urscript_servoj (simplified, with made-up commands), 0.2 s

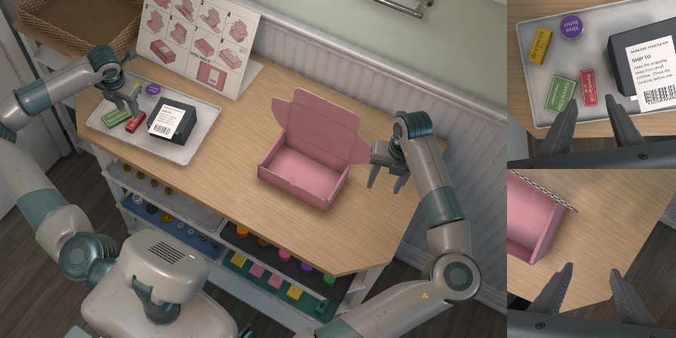R joints 103 35 -85 81 -80 104 -153, 673 -236 1023, -2 1 -100, 34 -94 -2, 60. L joints 113 79 -98 109 -89 96 -144, 520 533 971, 17 6 -98, 12 -99 -4, 45. Torso joints 596. Base. Camera -110 -291 2224, 45 27 -85, 54 -84 2
right: servoj([1.7982, 0.6115, -1.4832, 1.4099, -1.3917, 1.8156, -2.6623])
right: rq_move(135)
left: servoj([1.9796, 1.3853, -1.7176, 1.9083, -1.5591, 1.6679, -2.5176])
left: rq_move(164)
set_torso([0.596])
set_base([0.000, 0.000, 0.0000])

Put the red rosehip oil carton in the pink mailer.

left: servoj([1.9361, 1.4166, -1.7331, 1.9174, -1.5730, 1.6014, -2.5419])
set_base([0.000, 0.000, 0.0003])
